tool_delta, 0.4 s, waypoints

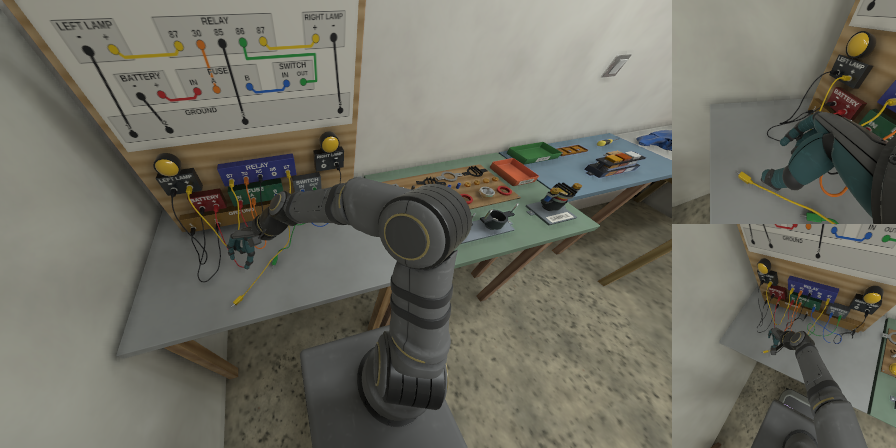R -252 510 329, -26 86 -43, -85 0 53, 25, tips 13 13 104, 13 66 105, 6 36 62. Base. Head -15 48. Camera 669, 0 74 67, 100 0 0

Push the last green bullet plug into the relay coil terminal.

R483504599493523510499t500500500m500500500 B500500500 E500500
